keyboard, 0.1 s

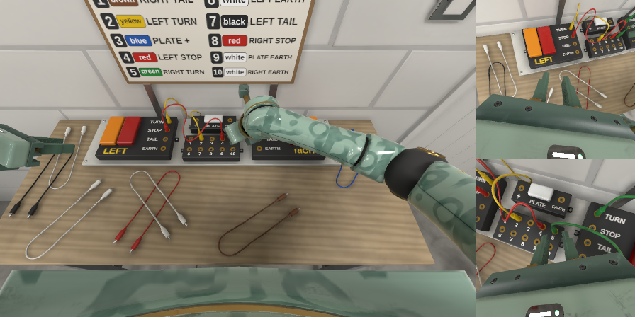R -1 505 417, -26 83 50, 86 -3 51, 26. L -395 389 284, 25 79 55, 91 0 -42, 26. Base. Head 0 57. Camera 605, 0 84 54, 100 0 0

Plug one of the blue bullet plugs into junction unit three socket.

R> d12 r12 s4 i1 q2 l3
